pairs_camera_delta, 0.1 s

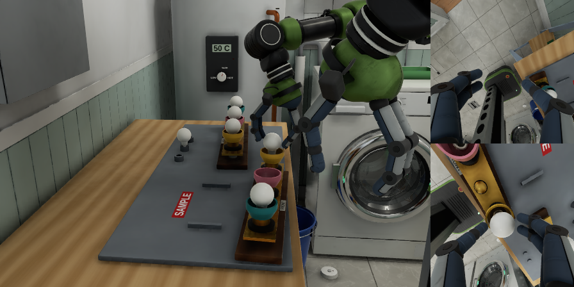R 141 -13 1046, -14 91 40, -86 -31 41, 49, tips 0 -33 145, 12 33 147, -12 33 146. L 159 31 509, 1 94 33, -73 -21 65, 67, tips 0 43 145, 12 -42 147, -12 -41 147. Base. Camera 470, -1 -94 -33

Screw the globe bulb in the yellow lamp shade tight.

R: position x=+0 y=-1 z=+0 rotation rx=+0.4 ry=-29.9 rz=-8.3 grip=+1 thumb thumb_x=+0 thumb_y=+0 thumb_z=+0 index index_x=+0 index_y=+0 index_z=+0 middle middle_x=+0 middle_y=-1 middle_z=+0 | L: position x=+0 y=+0 z=+0 grip=+1 thumb thumb_x=+0 thumb_y=+0 thumb_z=+0 index index_x=+0 index_y=+0 index_z=+0 middle middle_x=+0 middle_y=+0 middle_z=+0
